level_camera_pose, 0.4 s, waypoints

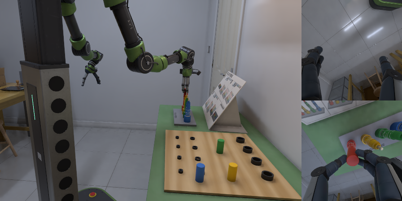R 230 282 1311, 0 100 -4, -34 -4 -94, 16, tips 0 -17 144, 12 17 146, -12 16 146. L -490 335 1745, 0 100 0, -70 0 -71, 126, tips 0 75 145, 12 -74 147, -12 -74 147. Base. Camera 433, 1 26 97, 100 -2 0
R557571578500600496466496406016t500500500i500500500m500500500 L377584686500600500430500429126t500500500i500500500m500500500 B500500500

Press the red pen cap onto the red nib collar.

R557570578500600496466497406001t500519493i500480492m500483493
